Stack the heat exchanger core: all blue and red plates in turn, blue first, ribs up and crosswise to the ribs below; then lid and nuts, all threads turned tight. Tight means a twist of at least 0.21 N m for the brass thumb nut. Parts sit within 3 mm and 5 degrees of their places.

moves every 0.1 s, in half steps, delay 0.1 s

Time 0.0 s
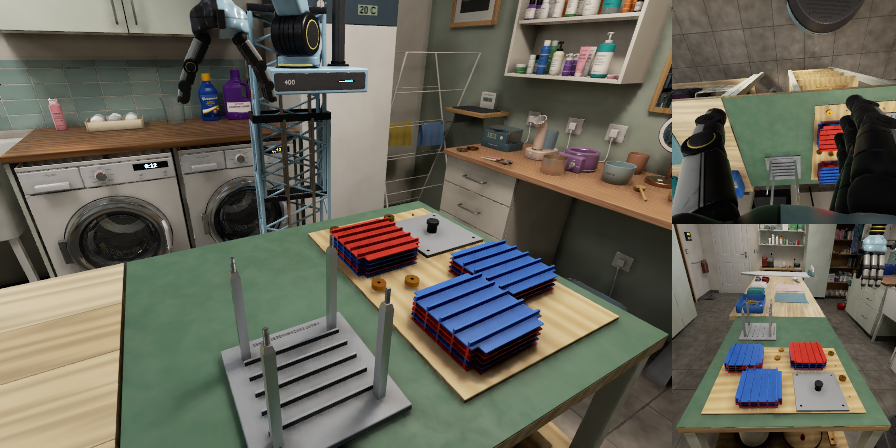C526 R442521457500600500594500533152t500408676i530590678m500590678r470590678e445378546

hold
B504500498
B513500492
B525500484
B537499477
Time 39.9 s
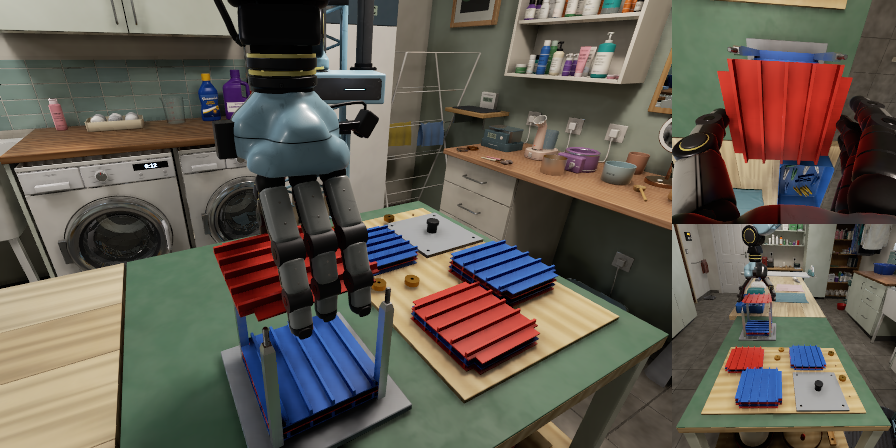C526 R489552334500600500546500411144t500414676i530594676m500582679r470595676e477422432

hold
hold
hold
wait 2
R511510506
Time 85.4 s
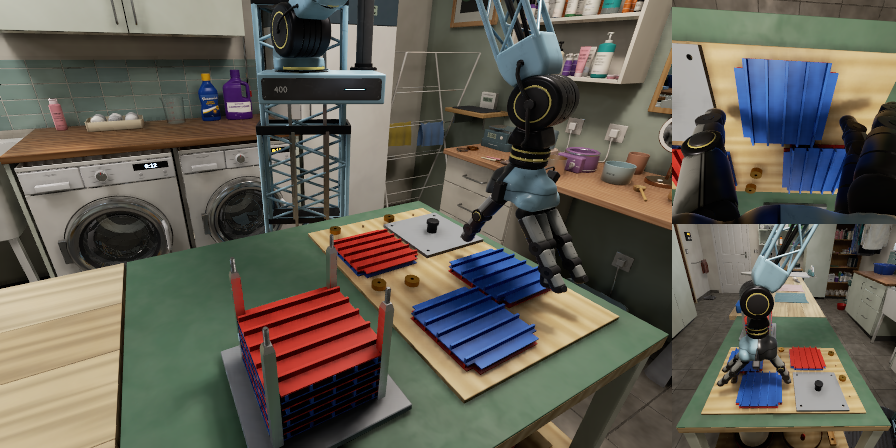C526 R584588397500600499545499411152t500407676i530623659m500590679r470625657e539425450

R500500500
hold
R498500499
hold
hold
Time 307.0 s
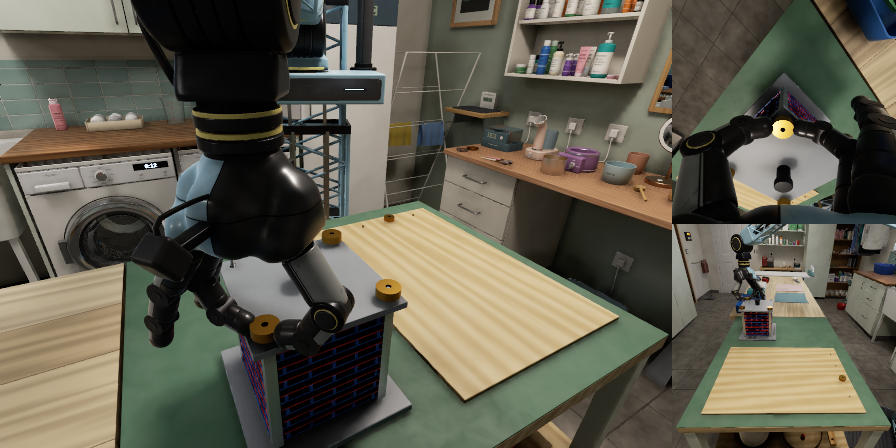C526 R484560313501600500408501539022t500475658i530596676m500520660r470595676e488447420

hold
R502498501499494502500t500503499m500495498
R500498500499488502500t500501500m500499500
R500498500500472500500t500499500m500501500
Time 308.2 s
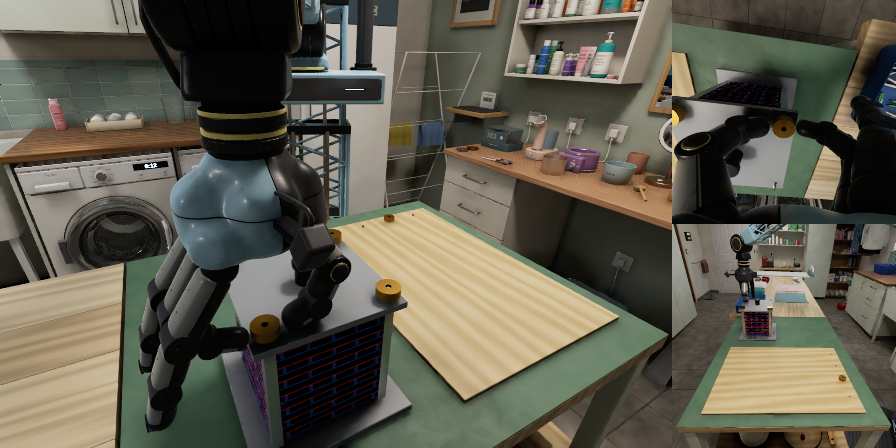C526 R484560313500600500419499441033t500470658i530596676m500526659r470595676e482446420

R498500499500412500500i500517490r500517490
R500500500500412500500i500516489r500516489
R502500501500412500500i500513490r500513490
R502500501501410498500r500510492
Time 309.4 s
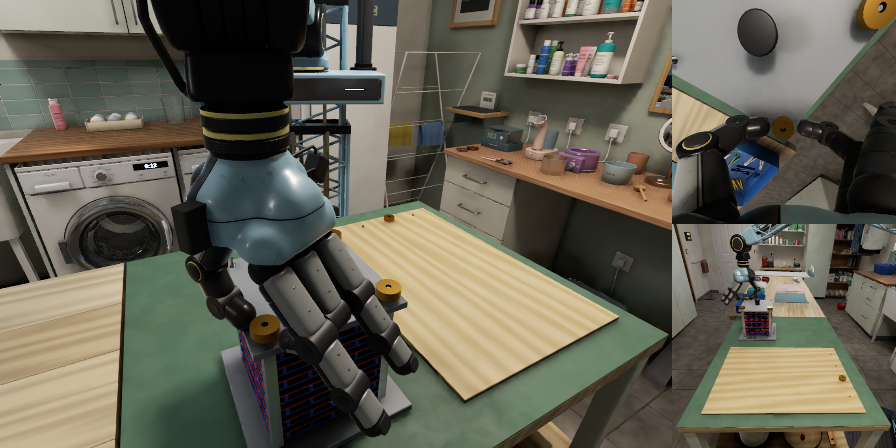C526 R484560313499600500585500447033t500470658i530622660m500527660r470624658e468449419

hold
hold
R502500501
hold
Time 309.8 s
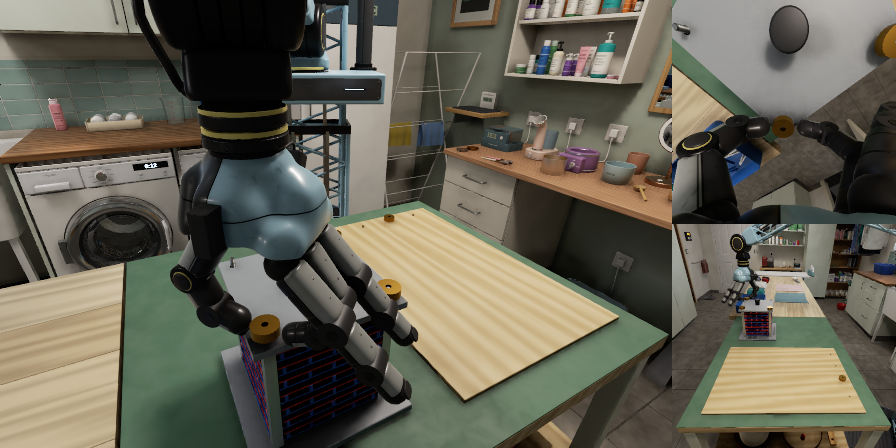C526 R484560313500600500595500469033t500470658i530622659m500527660r470623658e466449419

R500500500t500501500i500503498m500499500
Rt500505500m500496500
hold
Rt500504500m500496500
Rt500498500m500496500
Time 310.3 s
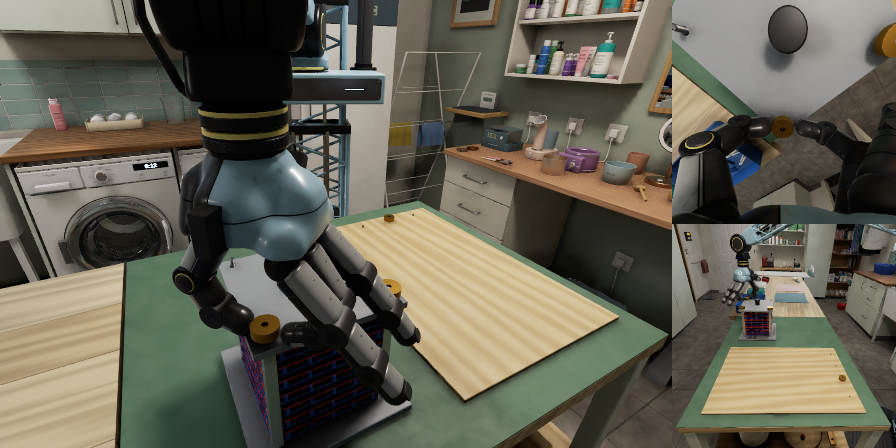C526 R485560313500600500595500468027t500473658i530624657m500524660r470623658e466449419

Rm500496501
Rm500499501
Rt500502499i500499501m500498499r500500499
Rt500505498i500494505m500495496r500497502
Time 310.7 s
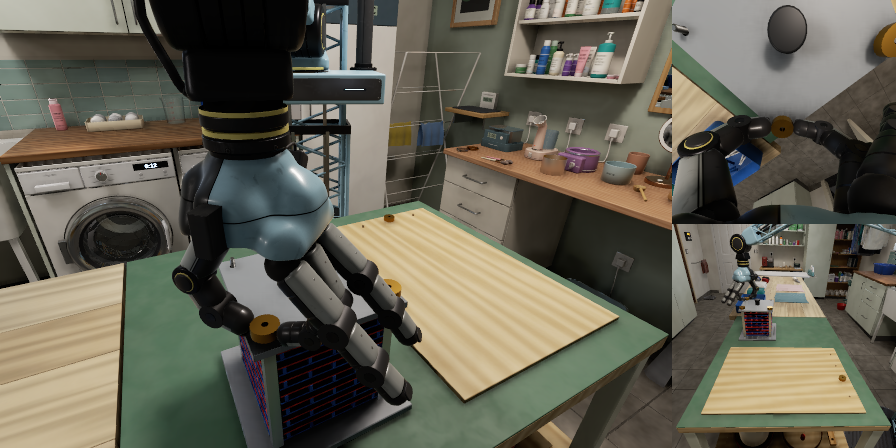C526 R485560313500600500595500468026t500472658i530625657m500521660r470623658e466449419

Rt500507497i500493506m500492495r500493506
R500500500500504500500t500506498i500492506r500493505
R500498500500528500500t500506498i500492506m500492497r500494504e499500502
R500498500500558500500i500492506r500495504
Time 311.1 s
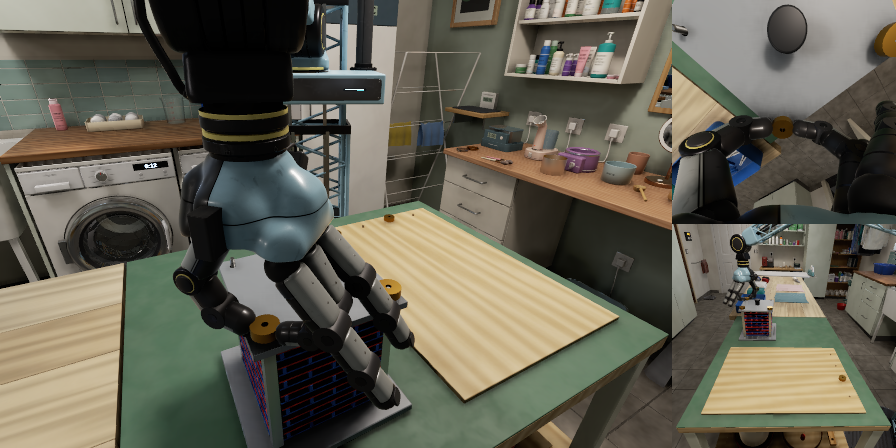C526 R485560313500600500594500467022t500474657i530618662m500520659r470615665e467449419

R500498500500576500500t500506498i500492505m500491497r500492505
R500498500499584502500i500492505r500492505
R500500500499588502500i500492505r500495503
R500500500500588500500i500492505r500495503
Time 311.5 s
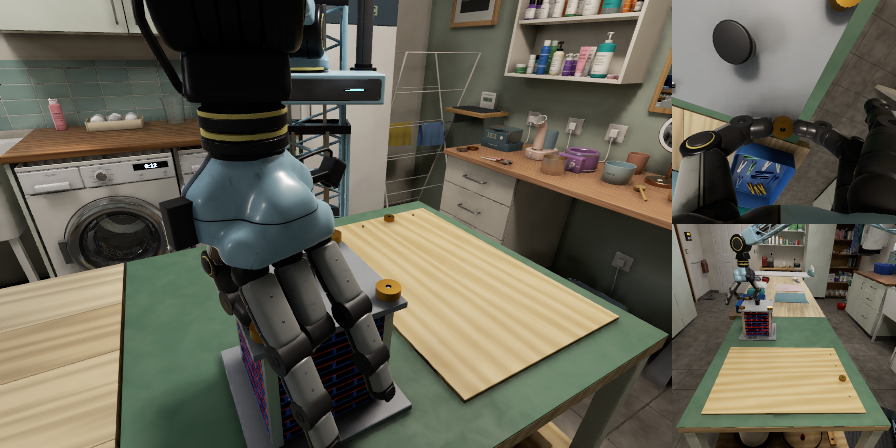C526 R484560313500600500565500424022t500475657i530608669m500520659r470606671e469448419

R500500500500588500500i500492504
R499500502500588500500i500493504
R499500502500588500500i500494503
R499500502500588500500
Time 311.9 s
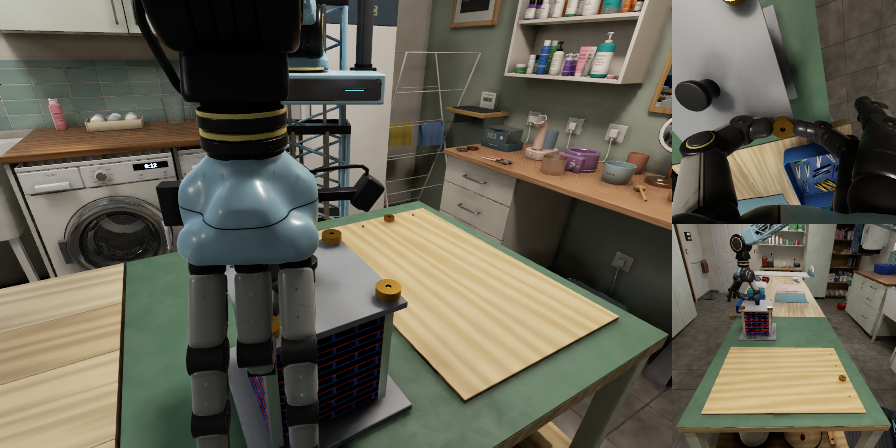C526 R484560312500600500512500401022t500475657i530599674m500520660r470602674e474447419

R499500502500588500500
R499500502500588500500
R499500502502588501500
R499500502500588503500
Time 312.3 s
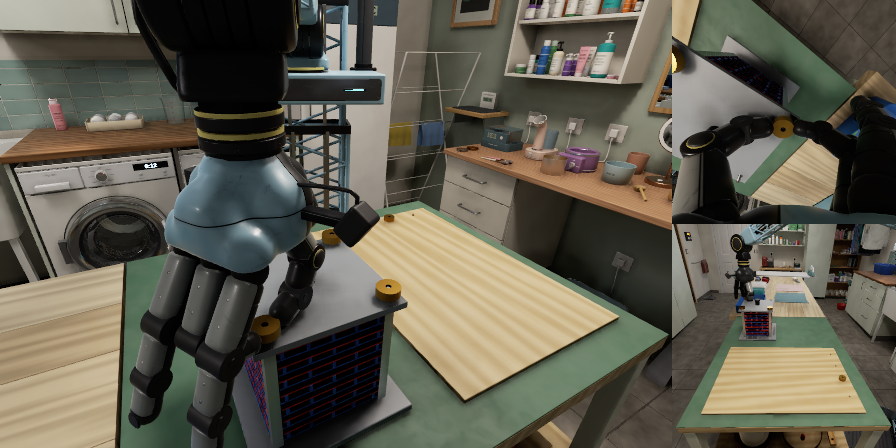C526 R484560312501600500440500420022t500475657i530595676m500520660r470601674e479447420

R500500500499588502500
R500500503500588500500
R500500503500588500500
R500500500500588500500
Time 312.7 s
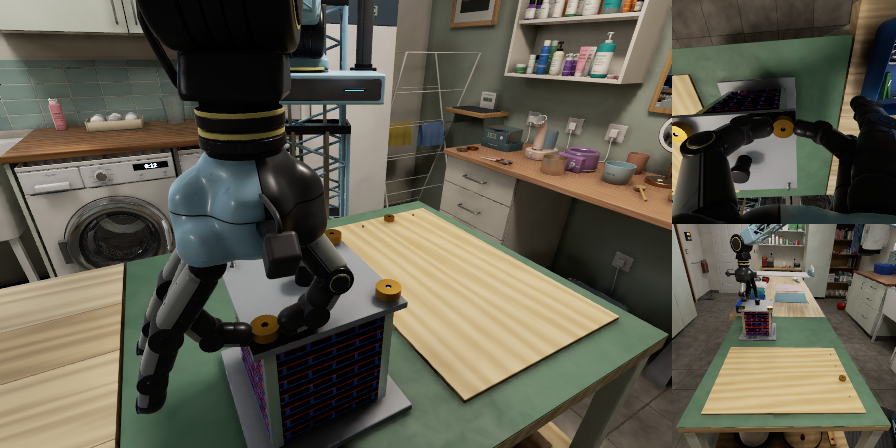C526 R484560313500600500403500474022t500475657i530595676m500520660r470601674e485447420

R502500501500588500500
R502500501500572500500
R502500501499536502500
hold
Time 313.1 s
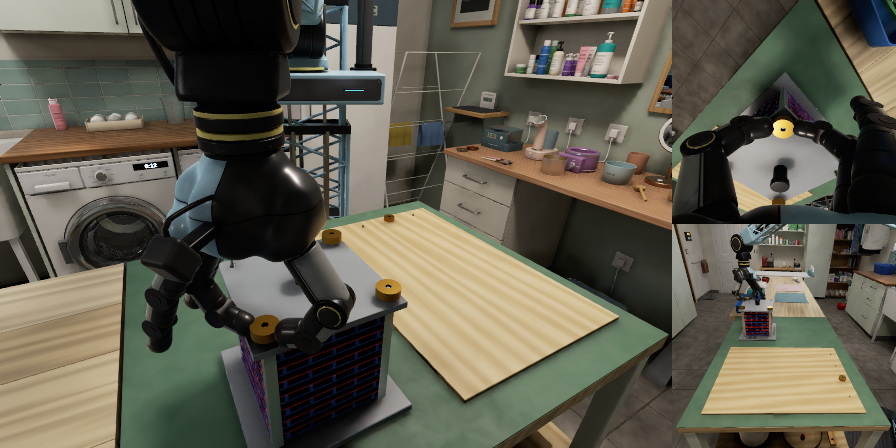C526 R484560313500600500407500536021t500475657i530595676m500520660r470601674e489448420

R500500500
hold
R500500500500496500500t500503499m500495498
R500500500500492500500t500501500m500499500
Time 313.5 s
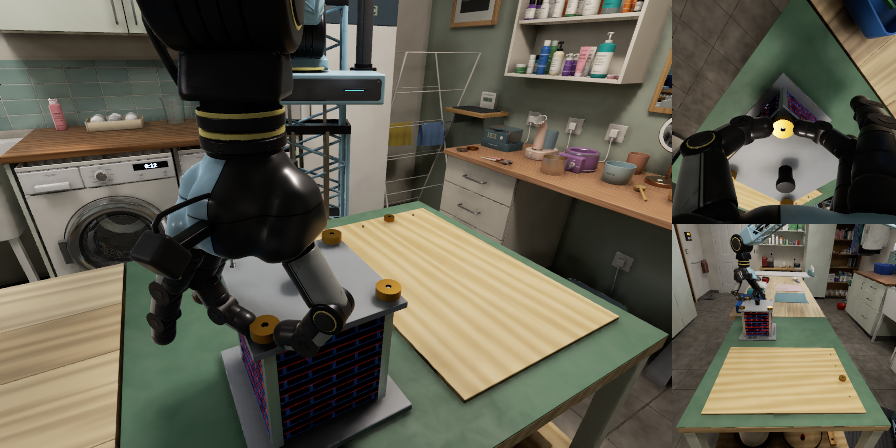C526 R484560313500600500408500539022t500475657i530595676m500520660r470601674e490447420

R500500500500482500500t500499500m500501500
R500500500500466500500
R500500500500446500500t500498500
R500500500501426498500m500501500
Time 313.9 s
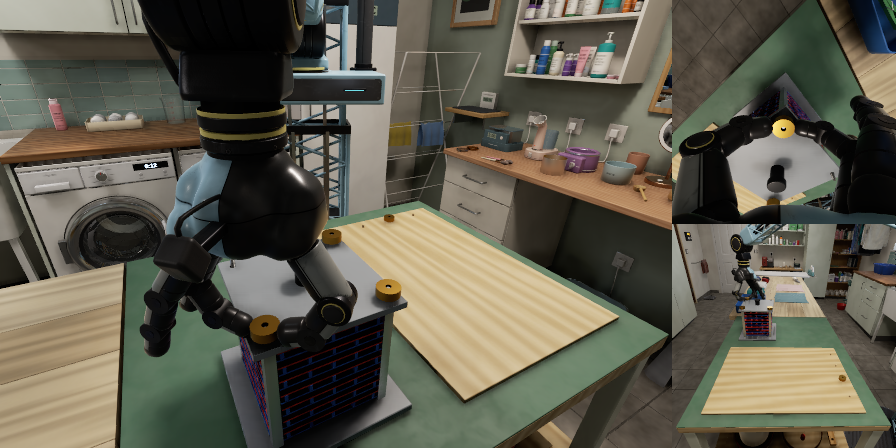C526 R484560313500600500402500520025t500474658i530595676m500522660r470601674e489447420

R500500500501414498500t500495500m500504500e471500498
R500500500500412500500
R500500500500412500500t500497500i500507497m500504499r500505497
R500500500500410500500t500499500i500514492m500502500r500511493
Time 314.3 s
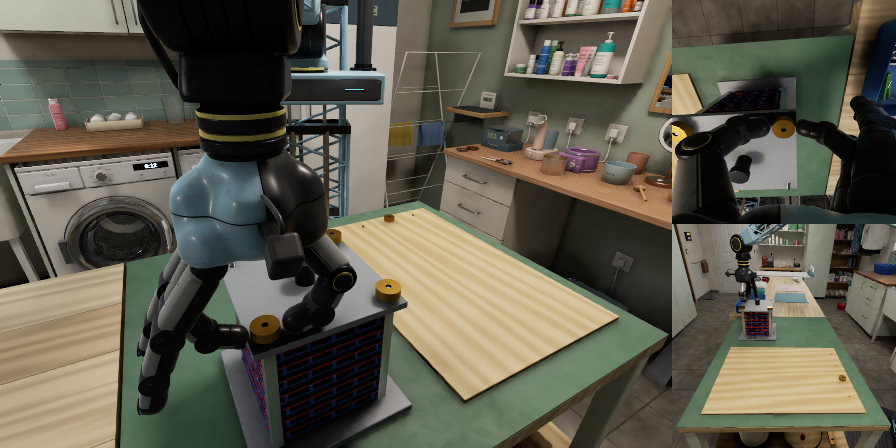C526 R484560313500600500409500458032t500470657i530595676m500526660r470601674e484447420

R500500500500410500500t500501500i500517490m500501500r500516489
R500498500501412498500i500516489r500513491
R500498500501412498500i500515490r500512491
R500500500500410500500i500511492
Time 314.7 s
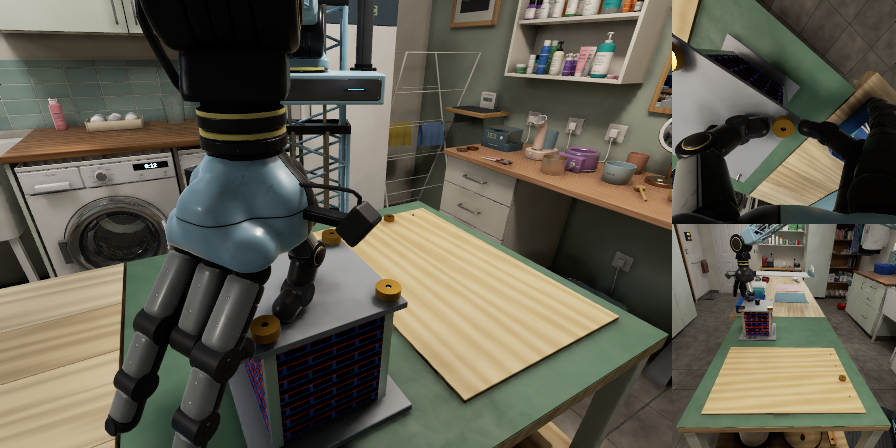C526 R484560313500600500456500410034t500470657i530614665m500527660r470617663e479447420

R500500500500410500500i500507494r500505496
R502500501501410498500i500503497r500503497
R500500500501412498500i500501498
R500500500498412499500i500503497r500503497
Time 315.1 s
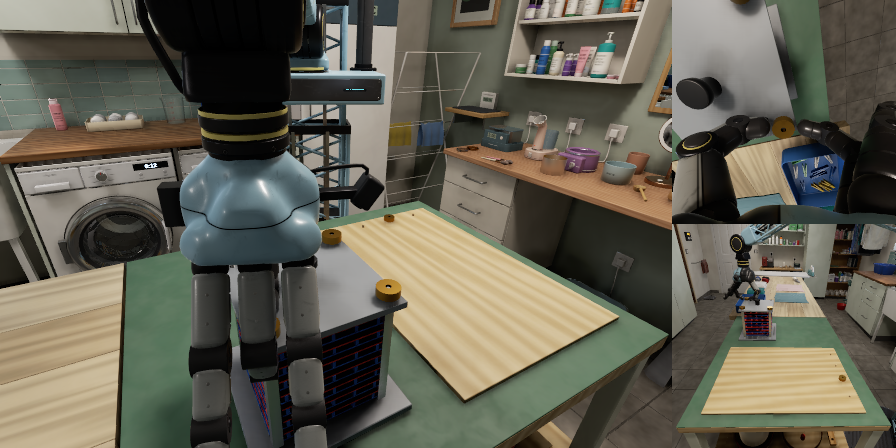C526 R484560313500600500523500403033t500471657i530620661m500527660r470622659e474448419

R502500501498412499500i500503497e470502500
R502498501500412500500i500503497
R500500500500412500500i500503497r500504496
R500500500500416500500i500506494
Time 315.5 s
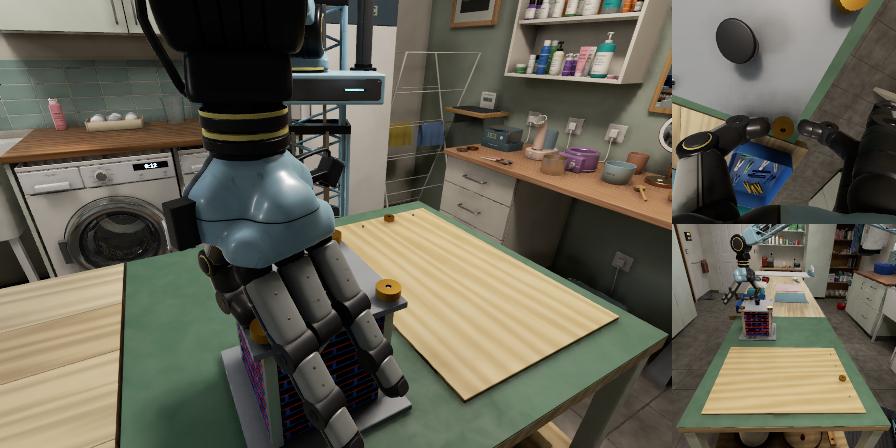C526 R485560313500600500579500439033t500471657i530618663m500527660r470622659e468448419

R502500501500444500500
Rr500504496
R500500500500498500500
hold
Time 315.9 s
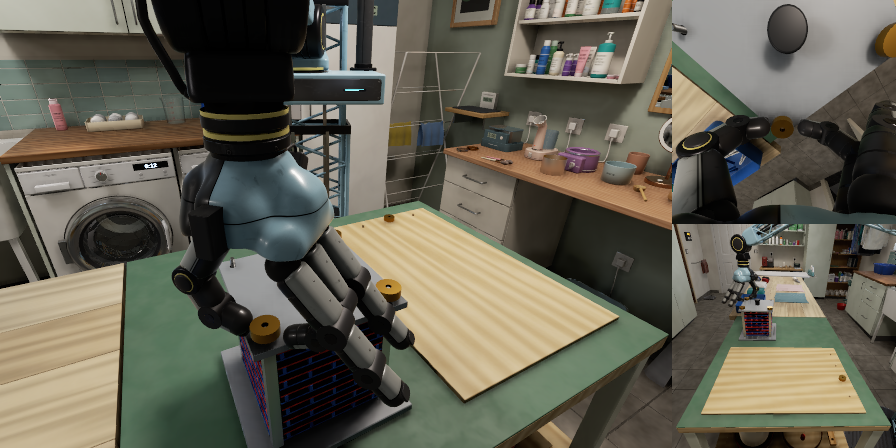C526 R485560313500600500595500468033t500471657i530619662m500527660r470622660e466449419

Rm500499500r500503497
Rt500504501m500495500
hold
Rt500504500m500495500
Rt500499500m500495500
Rm500495500
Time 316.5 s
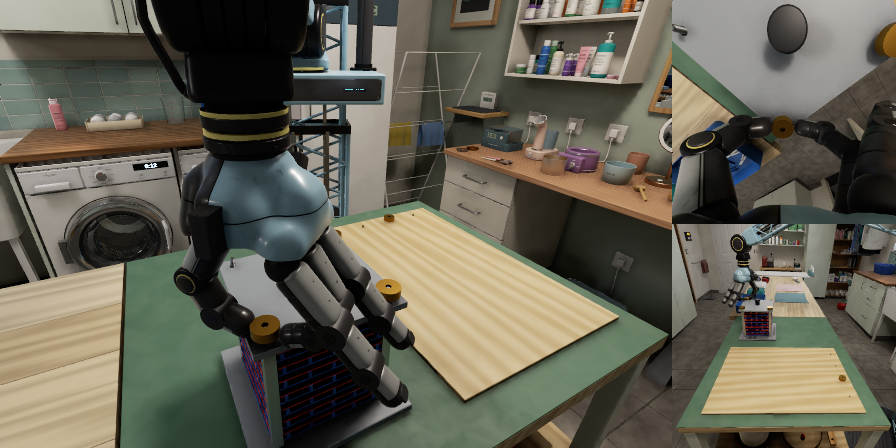C526 R485560313500600500595500468026t500474658i530619662m500523660r470621660e466449419

Rt500500499m500499499
Rt500503499i500504496m500497498r500502498
Rt500506497i500501500m500494496r500498502
Rt500506497i500496503m500492496r500494505
R500498500500502500500i500494505m500492496r500492506
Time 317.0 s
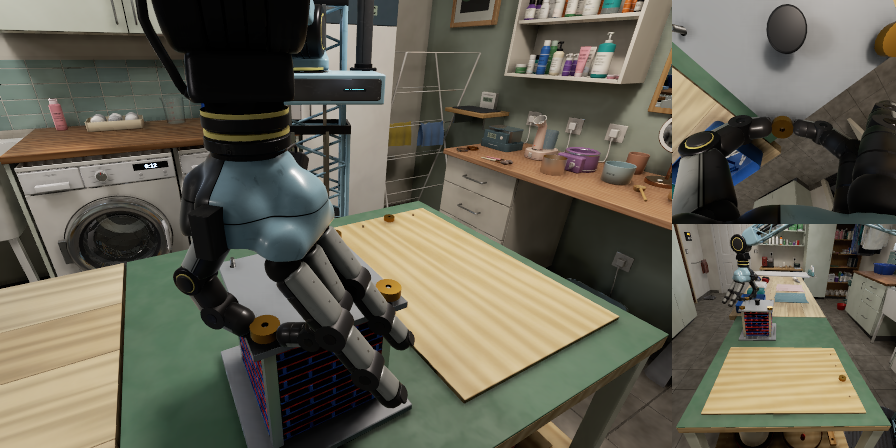C526 R485560313500600500595500468024t500473658i530618662m500520660r470620661e466449419

R500498500500524500500t500506498i500492506m500491496r500492506
R500498500500554500500i500492505r500494504
R500498500500576500500i500494504r500495504
R498498499500586500500i500494503r500495503
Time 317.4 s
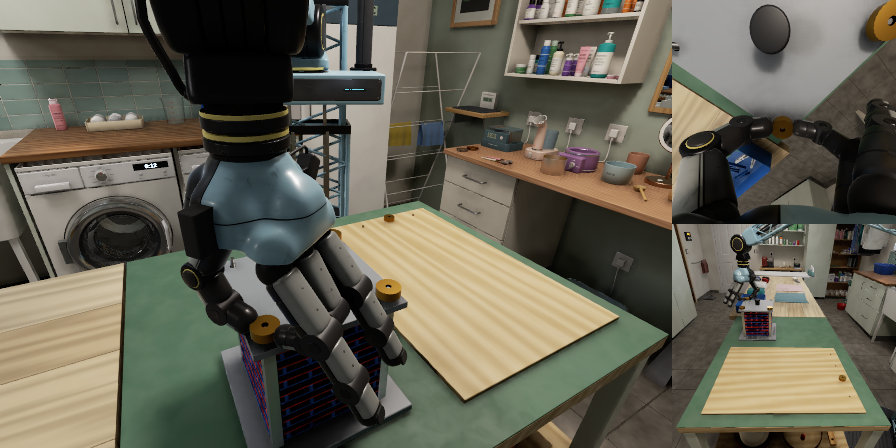C526 R485560313500600500590500456022t500475657i530612668m500520659r470612668e467449419

R500498500500588500500i500493504r500495503
R499498502500588500500
R499500502500588500500i500494503r500496502
R499500502500588500500
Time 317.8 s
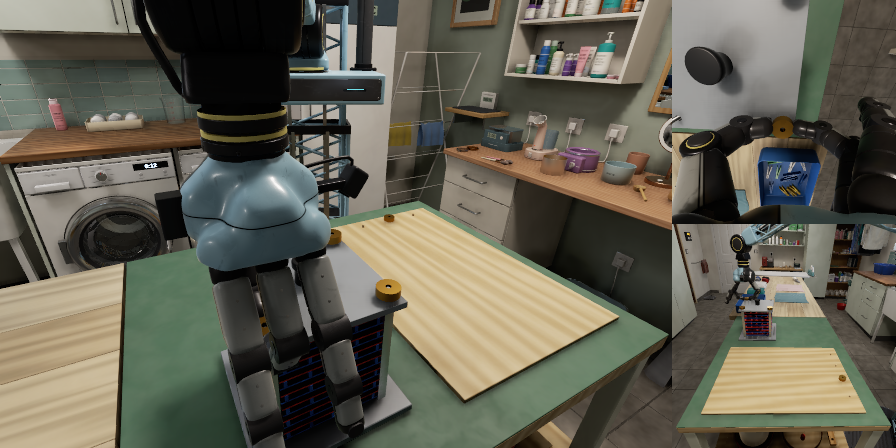C526 R484560312500600500537500407022t500475657i530602673m500520659r470605672e472448419

R499498502500588500500i500496502m500490496r500497502
R499500502502588501500i500496502r500496502
R499500502502588501500
R500500500500588500500r500499500
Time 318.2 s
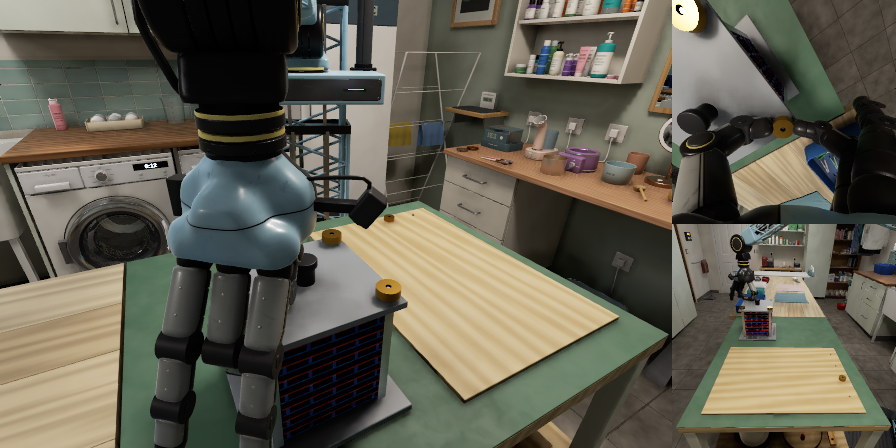C526 R484560312500600500472500404022t500475657i530597675m500520660r470601674e477447419

R499500502499588502500r500499500e516496502
R499500502499588502500i500499500r500498501
R500500500500588500500
R500500500500588500500i500499500r500497501
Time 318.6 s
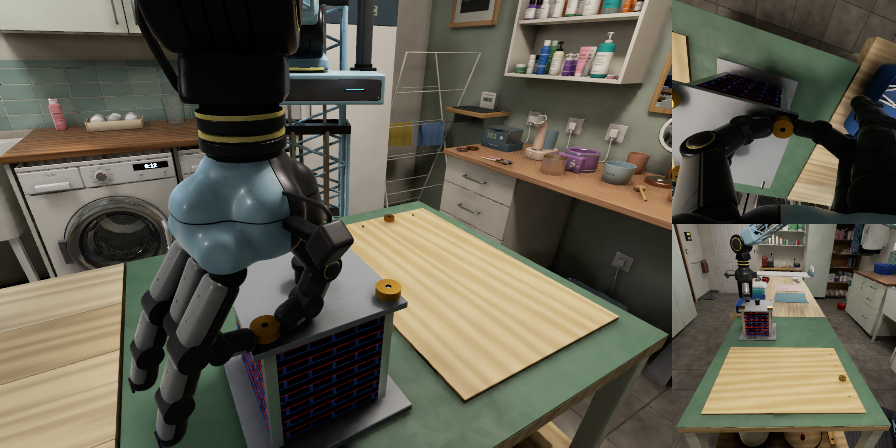C526 R484560312500600500418500443021t500475657i530595676m500520660r470598675e481447420

R502500501500588500500
R502500501500588500500
R500500500500588500500
R500500500502574501500
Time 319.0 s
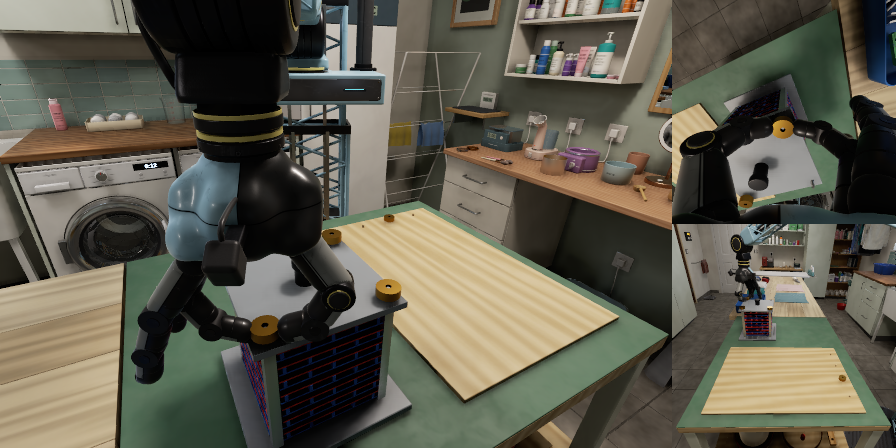C526 R484560313500600500400500506021t500475657i530594676m500520660r470595676e486447420

R500500500502538501500
R500500500499510502500
hold
hold
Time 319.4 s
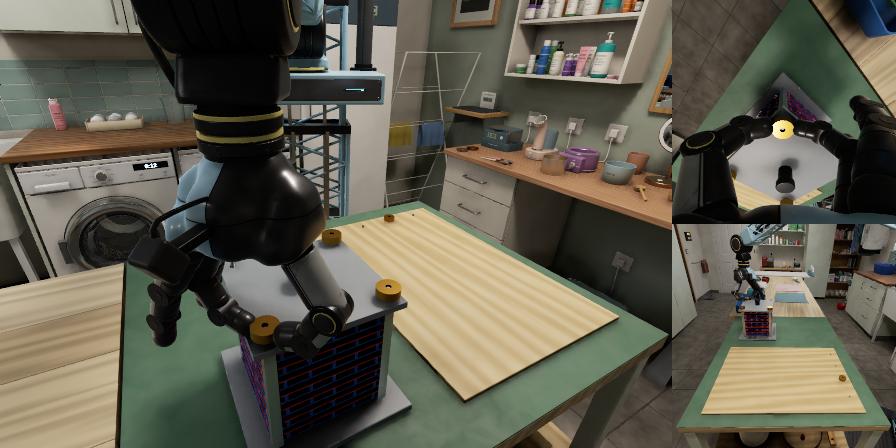C526 R484560313500600500408500540021t500475657i530594676m500520660r470595676e489448420

R500500500500494500500t500503499m500494498
R500498500500488500500t500501500m500499500
R500500500500472500500t500499500m500501500
R500500500501454498500
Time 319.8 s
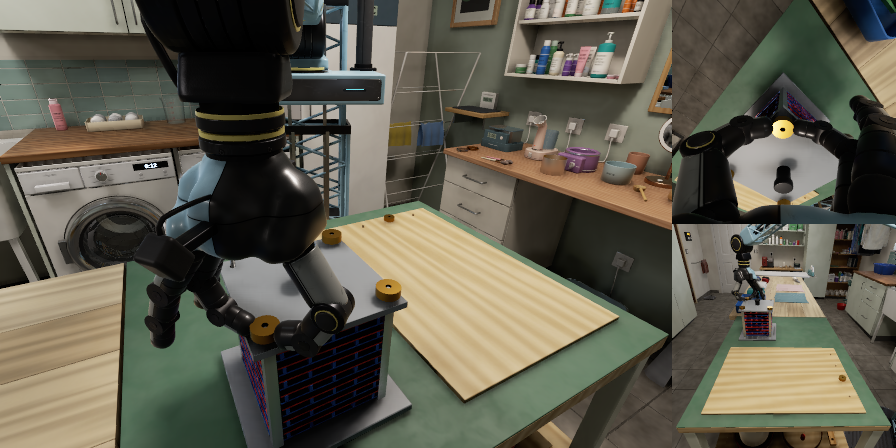C526 R484560313500600500407500536022t500475658i530594676m500520660r470595676e489447420

R500500500501434498500t500499499m500500499
R500500500500418500500t500498500m500500499
R500500500500412500500t500495500m500503500
R500500500500410500500t500495500m500504500
